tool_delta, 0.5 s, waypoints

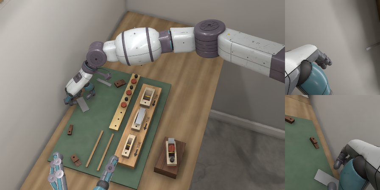R -263 1089 747, 1 100 0, -88 1 -48, 22, tips 24 29 133, 25 88 135, 9 54 93. L -138 703 299, 5 -17 98, 100 -1 -5, 119, tips 22 14 152, 30 -130 154, 6 -130 154. Base. Camera 1130, 1 81 58, 100 -1 0

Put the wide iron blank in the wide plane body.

R498502534499498499500t500500500i499500500m500500500 L501501500500500500500 B500500500
